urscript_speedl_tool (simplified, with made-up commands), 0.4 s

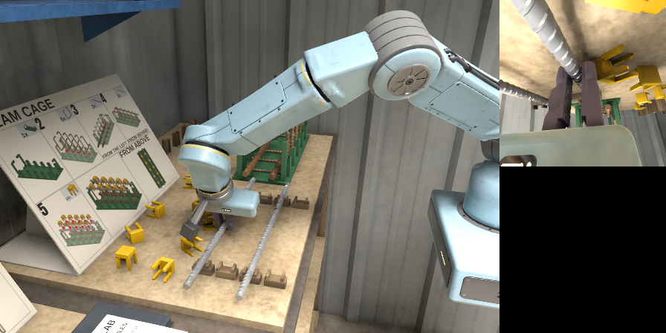R -53 427 720, 10 93 36, -96 0 27, 11. Base. Camera 468, 0 39 92, 100 0 0

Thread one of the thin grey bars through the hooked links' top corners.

speedl(in_tool([-0.056, 0.023, -0.150, 0.00, 0.09, 0.00]), a=5)
rq_move(254)
set_base([0.000, 0.000, 0.000])
